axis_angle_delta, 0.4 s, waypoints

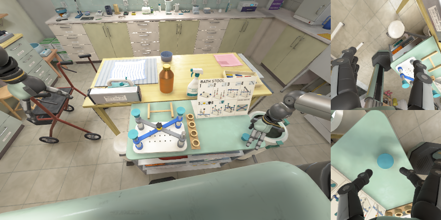R 350 -596 92, -1 0 -100, -84 55 1, 63, tips 0 -41 145, 23 103 129, 0 40 146, -23 102 129. L 516 427 366, 0 0 -100, 65 -76 -1, 126, tips 0 76 145, 23 -74 147, 0 -74 147, -23 -74 147. Base. Camera 126 -13 760, 59 -10 -80, -16 -99 0

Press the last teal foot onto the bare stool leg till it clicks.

right position: -0.2 -0.7 -0.4; rotation: -0.18 -0.98 -0.01 0.4; gripper: 6.4; thumb: 0.0 0.0 0.0; index: 0.0 -0.1 0.0; middle: 0.0 0.1 0.0; ring: 0.0 0.0 0.0
left position: 0.0 0.0 0.0; rotation: -0.99 -0.14 -0.09 0.1
base: 0.0 0.0 0.0
